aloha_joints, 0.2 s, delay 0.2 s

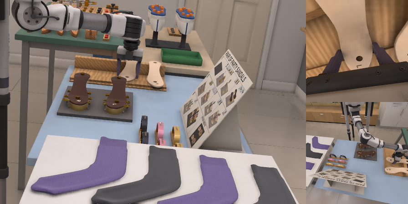R joints -20 84 -98 71 -93 80 8, 584 512 30, 0 0 -100, 100 -10 0, 73. Torso joints 602. Base. Camera 543 -1630 687, 7 94 -34, 99 -4 12
[-0.353, 1.460, -1.716, 1.241, -1.625, 1.397, 0.133, 0.67, 0.602, 0.000, 0.000, 0.000]

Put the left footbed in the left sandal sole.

[-0.332, 1.482, -1.705, 1.275, -1.612, 1.415, 0.143, 0.58, 0.602, 0.000, 0.000, 0.000]
